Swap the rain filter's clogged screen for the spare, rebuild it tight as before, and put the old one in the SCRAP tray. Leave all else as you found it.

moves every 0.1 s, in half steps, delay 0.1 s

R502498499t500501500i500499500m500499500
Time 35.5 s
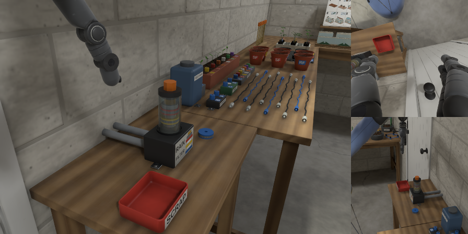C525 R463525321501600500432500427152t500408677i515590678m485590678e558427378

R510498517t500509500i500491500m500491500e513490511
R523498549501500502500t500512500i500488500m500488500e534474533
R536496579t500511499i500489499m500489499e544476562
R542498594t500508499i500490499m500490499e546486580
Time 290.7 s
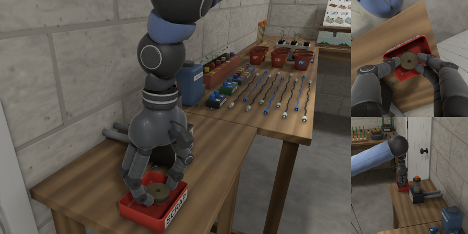C525 R493590353497600498417496444039t500465677i515528678m485526678e562461430

R502522499500500500500t500508498
R501508497
Ri500494499m500494499
hold
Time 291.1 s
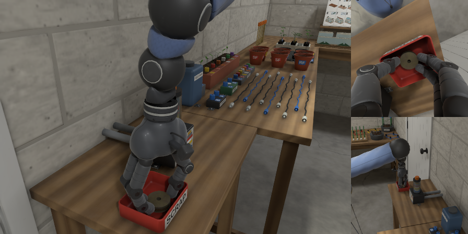C525 R493593353497600498417496444039t500465676i515528678m485526678e561463430

Rt500509498i500493498
Rt500505499i500496499m500497499
Rt500499500i500499500m500500499
Rt500498500i500501500m500501500
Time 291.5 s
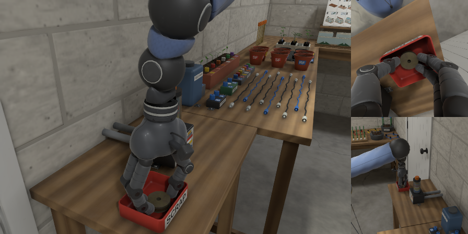C525 R493593353497600498417496444040t500465676i515528678m485527678e561463430

Rt500497500i500503500m500503500
Rt500496500i500504500m500503500
Rm500503500
hold
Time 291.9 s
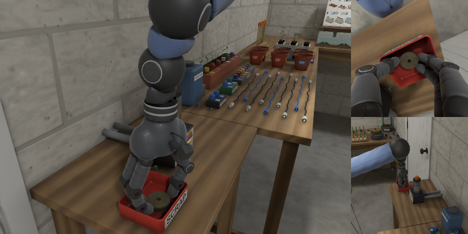C525 R493593353497600498417496444045t500463676i515530678m485530678e561463431

Rt500497501i500503500
R501480497t500496501
R501448497502500499500i500504500e515466494
R504418495t500499500i500504500m500504500e523448488
R507398491502500499500t500504500e530440487
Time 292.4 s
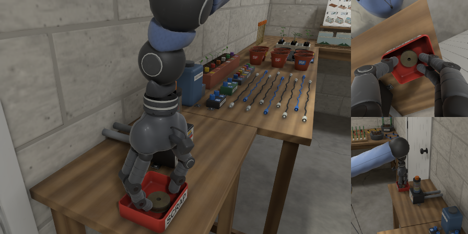C525 R493583353497600498417497444051t500459677i515534678m485531678e564456429

R514394489502500496500m500504500e532438488
R525396483e533440485
R528412481502500496500e530448487
R523434484e521462488
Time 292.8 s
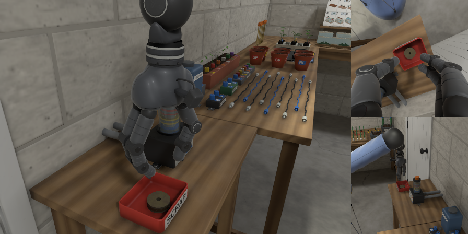C525 R497564351498600499417498444050t500463677i515536678m485535678e572443426

R513460490
R504484495501500497500
hold
hold
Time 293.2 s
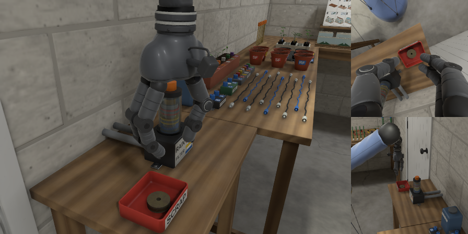C525 R500557350500600500417500444050t500463677i515536678m485535678e573440425

hold
hold
R502498496
hold
hold
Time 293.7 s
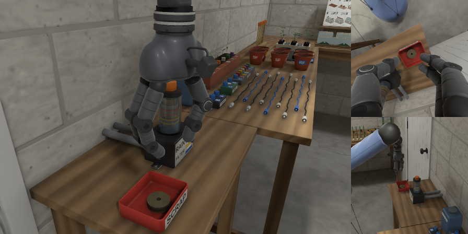C525 R500557350500600500417500444050t500463677i515536678m485535678e573440425

hold
hold
hold
hold
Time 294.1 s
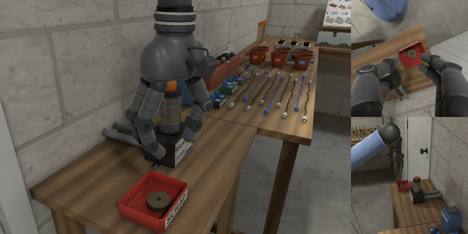C525 R500557350500600500417500444050t500463677i515536678m485535678e573440425

hold
hold
hold
hold
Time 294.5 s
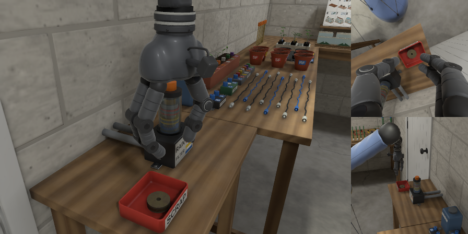C525 R500557350500600500417500444050t500463677i515536678m485535678e573440425

done
